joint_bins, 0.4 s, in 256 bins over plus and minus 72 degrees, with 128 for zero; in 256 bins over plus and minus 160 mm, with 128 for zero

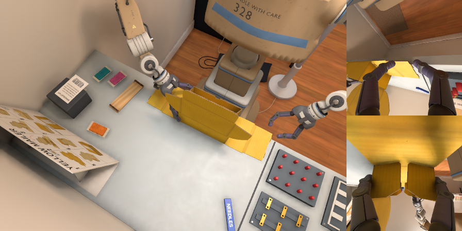R joints 85 40 -115 97 -23 19 -33, 385 -105 34, -3 72 -69, -100 -4 0, 126, tips 0 -77 144, 0 74 146. L joints 81 77 -121 137 -21 -28 16, 297 255 22, 40 -42 -82, 36 89 -28, 40, tips 0 28 146, 0 -28 147. Torso joints 524. Base. Camera 784 57 873, -35 -20 -91, -51 86 1

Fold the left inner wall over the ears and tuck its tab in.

128 128 128 127 128 128 128 243 128 128 128 128 127 128 71 116 133 130 220 96 71 81 128 128 128 128 128 128 128 128 128 128
